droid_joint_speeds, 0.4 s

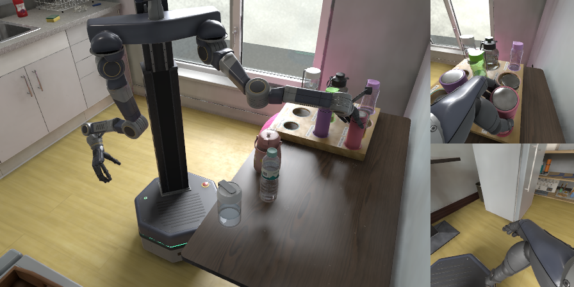R joints 85 -7 46 72 34 -110 -93, 62 -300 608, 27 54 -80, 89 -45 0, 96, tips 15 -12 123, 21 106 124, 4 106 125, -13 107 122, -28 104 102. L joints 24 75 68 32 -113 -76 133, 444 723 912, 16 59 -79, 97 -25 0, 53, tips 15 -12 124, 21 -79 125, 3 -80 126, -13 -74 121, -28 -75 109. Torso joints 534. Base. Camera 1432 -163 1692, -78 22 -59, 29 96 -3

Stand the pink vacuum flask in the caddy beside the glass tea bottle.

[0.00, 0.00, 0.00, 0.00, 0.00, 0.00, 0.00, 0.00, 0.000, 0.000, 0.000, 0.000, 0.000, 0.000, 0.000, 0.000, 0.000, 0.000, 0.000, 0.000, 0.000, 0.000, 0.000, -0.03, 0.00, 0.00, 0.06, 0.01, 0.00, -0.03, 0.44, -0.004, 0.061, 0.007, 0.000, -0.034, 0.003, -0.003, -0.028, 0.004, -0.001, -0.007, 0.000, 0.000, -0.005, 0.000, 0.000, 0.000, 0.000, 0.000]
